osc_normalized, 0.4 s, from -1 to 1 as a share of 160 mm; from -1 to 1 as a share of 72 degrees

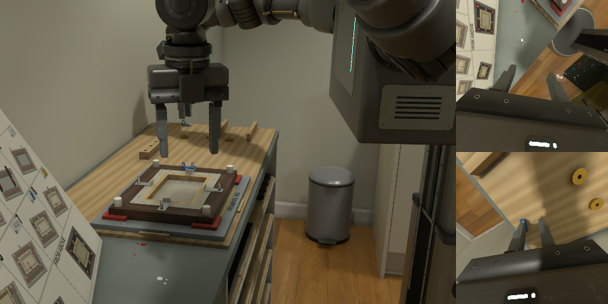R 526 -646 55, -2 1 -100, 43 90 0, 27. L 396 249 236, 0 0 -100, -96 -28 0, 64. Base. Camera 300 968 472, 5 -95 -32, -100 -5 1

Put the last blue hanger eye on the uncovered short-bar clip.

[0.021, -0.141, -0.008, -0.007, -0.011, -0.065, 0.51, 0.000, 0.000, 0.000, 0.000, 0.000, 0.000, -0.16, 0.000, 0.000, 0.000]
